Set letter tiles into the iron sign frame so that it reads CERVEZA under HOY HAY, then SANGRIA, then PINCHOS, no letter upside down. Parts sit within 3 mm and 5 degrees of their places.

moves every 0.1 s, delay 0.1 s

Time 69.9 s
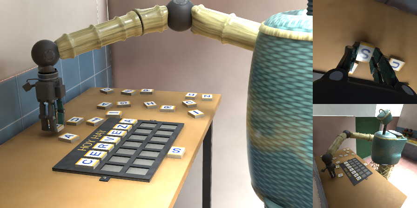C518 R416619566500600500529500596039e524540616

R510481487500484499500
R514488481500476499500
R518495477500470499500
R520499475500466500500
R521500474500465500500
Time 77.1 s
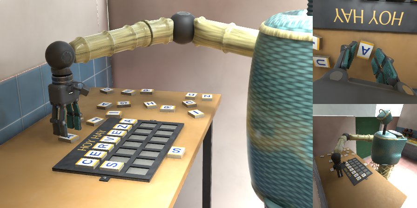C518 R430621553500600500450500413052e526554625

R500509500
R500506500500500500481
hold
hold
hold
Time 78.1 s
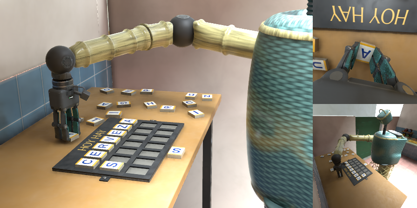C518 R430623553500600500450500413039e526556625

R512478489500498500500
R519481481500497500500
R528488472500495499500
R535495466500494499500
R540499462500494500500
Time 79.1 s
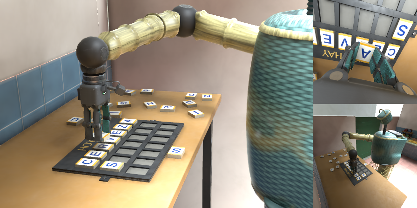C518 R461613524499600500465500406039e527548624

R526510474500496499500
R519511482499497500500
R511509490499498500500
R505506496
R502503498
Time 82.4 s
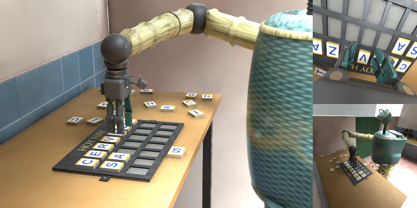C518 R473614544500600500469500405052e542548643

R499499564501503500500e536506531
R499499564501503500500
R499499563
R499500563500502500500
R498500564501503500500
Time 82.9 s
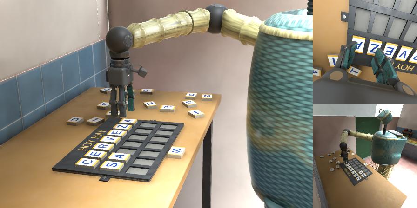C518 R472614580500600500464500407052e563551660

R498499564501503500500e531505518
R498499563501503500500e527507515
R499499564500503500500
R499499564500502500500
R498499564501502500500
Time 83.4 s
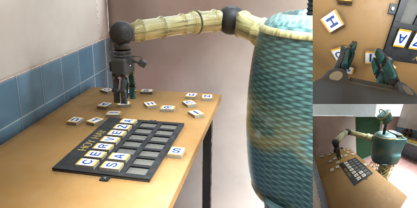C518 R472614619500600499458499409052e582554671

R498500563501503500500
R498500563501503500500
R498500564501503500500e514507506
R498501563501502501500
R499505559501502500500
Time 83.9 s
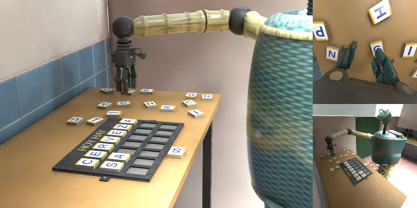C518 R471614654500600499454499411052e590556674

R499507551501502500500
R498509539501502500500
R498510527
R498509515
R499506506
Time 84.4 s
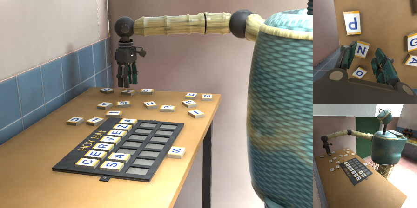C518 R470618676501600499452500413052e591559675

hold
hold
hold
hold
hold
hold
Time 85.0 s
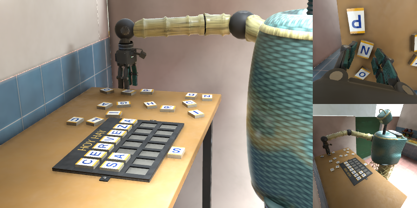C518 R470620677500600500452500412052e591559675

R499500499
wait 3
R500503500
R500508500500501500500
R501512500
R501512500
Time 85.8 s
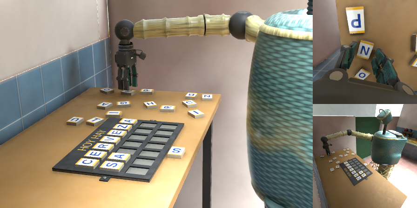C518 R470621677500600500451500413052e590560675

R500508500
R500504499500500500481
R500502499
hold
hold
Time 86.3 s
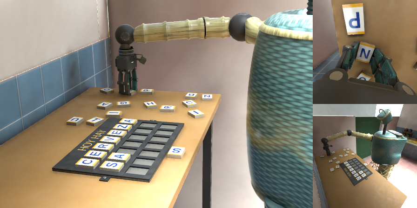C518 R470626677500600500451500413039e590562675

R500499500
R500495499
R500489499
R500482497500501500500
R500477493500504500500
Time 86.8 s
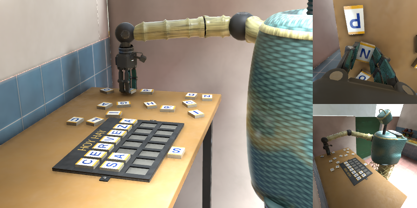C518 R470623677500600500451500413039e591561675

R501477482500510500500
R501481469500516500500e501492499
R502488455500523500500e500494499
R503495444500530500500e496494498
R503499438500533500500
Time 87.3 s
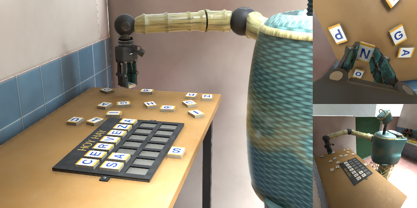C518 R471613658500600501423500436039e591555674

R503500435499535500500
R503500433499536500500
R503500433499536500500
R503500434499535500500e480494491
R503500434499536500500
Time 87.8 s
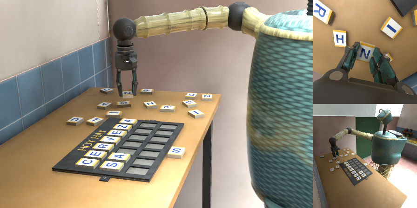C518 R473613626500600501400500491039e586550672

R503501434499536500500
R503500433499536500500
R503500434499536500500
R502500435499536500500e469491481
R503500434499536500500
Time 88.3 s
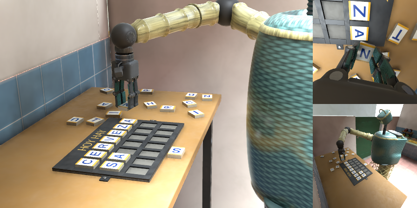C518 R475613590500600501417500556039e572544664

R503501434499536500500
R503500434500536500500
R502499435500535500500
R502500434499536501500e465486466
R503502436499536501500e466488464
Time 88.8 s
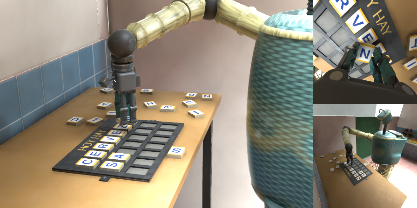C518 R476613555500600501470499595039e553536648

R503505442499532500500e468489463
R502508448500529500500e471491465
R501510459500523500500
R501510472499516500500
R501508485499509501500
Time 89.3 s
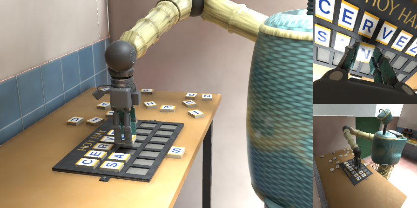C518 R478617527501600501522499598039e536530629

R501505493500504501500
R500502497
hold
hold
hold
hold
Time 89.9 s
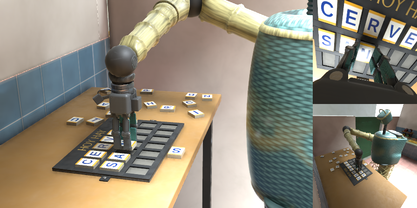C518 R478619524500600500527500596039e534530626

R500503500
R500506501
R500508500
R500508500
R500506500
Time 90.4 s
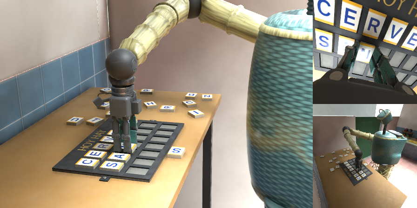C518 R478622524500600500527500596039e533531626

R500504500
R500502500
hold
hold
R500501500500500500510
R500501500500500500504
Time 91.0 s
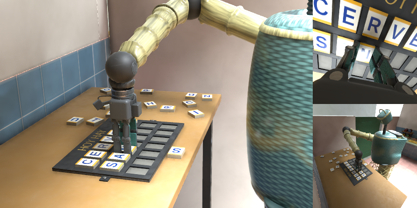C518 R478623524500600500527500596039e533532626

R500498500
R500494499
R500489500
R500484503
R499481512500499500500
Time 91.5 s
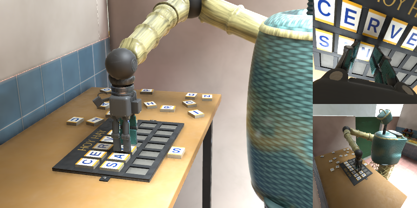C518 R478620524500600500527500596043e534531626

R498482524500498500500
R497487538500496500509
R496493550500495500500e527507533
R495498559500494500500
R495500564500493500500
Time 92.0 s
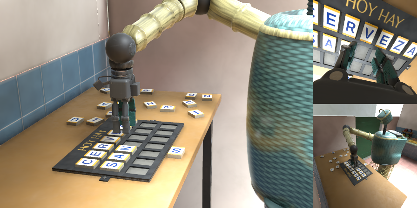C518 R476613543500600500521500598052e544530637

R495499565500493500500
R494499566500493500500
R494500565501493500500
R494500565501493500500e531511525
R495499565501493500500e530512523
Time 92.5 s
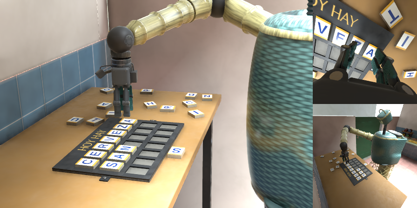C518 R473613583500600500506500600052e566536658

R495500565500493500500e528511520
R494500564500493500500e525508516
R494500564501493500500e522509514
R494502562501494500500
R495506557501495500500
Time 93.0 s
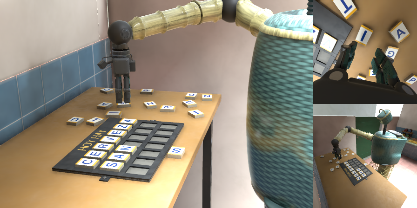C518 R470614615500600499494501600052e577541666

R496509547501495500500
R497510534501496500500
R498510521501498500500
R498508510501499500500
R499504504
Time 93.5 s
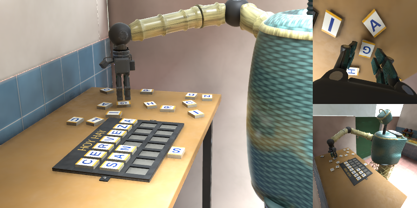C518 R468619635500600500487500599052e583546670

hold
hold
R500500499
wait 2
R500504500
R499508500
